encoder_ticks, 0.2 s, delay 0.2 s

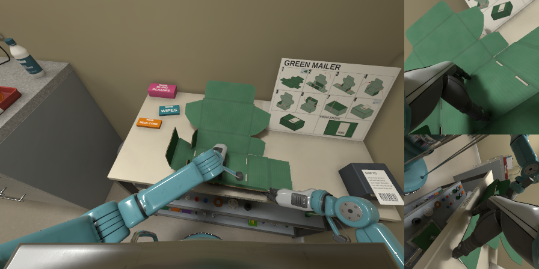R joints -29 29 7 120 61 -54 -95, 294 -270 18, 48 -9 -88, 14 99 -2, 70, tips 15 -12 123, 15 101 125, 6 44 74. L joints 25 1 -59 87 -6 -67 55, 412 -78 15, -2 -15 -99, -98 18 0, 64, tips 14 8 124, 14 -98 126, 6 -44 74. Torso joints 378. Base. Head 0 54. Camera 116 1 624, 58 0 -81, 0 -100 0
1719,2374,2122,3414,2743,1430,963,70,15,-12,123,15,101,125,6,44,74,2329,2055,1381,3032,1975,1288,2677,64,14,8,124,14,-98,126,6,-44,74,378,0,0,2048,2047,2668

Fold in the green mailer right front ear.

1837,2405,2089,3390,2736,1327,1084,72,15,-12,123,15,107,123,6,44,74,2324,2055,1377,3014,1969,1305,2683,50,17,2,124,15,-100,125,6,-43,74,377,0,0,2048,2047,2667
